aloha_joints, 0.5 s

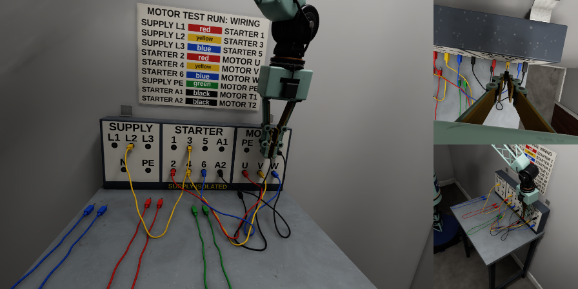R joints 39 56 70 9 52 -69, 821 -595 171, 12 6 -99, 41 -91 -1, 12. Torso joints 201. Base. Camera 155 -617 337, 93 27 -24, 29 -95 7
[0.687, 0.969, 1.213, 0.157, 0.913, -1.205, 0.07, 0.201, 0.000, 0.000, 0.000]

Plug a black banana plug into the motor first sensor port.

[0.684, 0.969, 1.212, 0.158, 0.906, -1.202, 0.00, 0.201, 0.000, 0.000, 0.000]
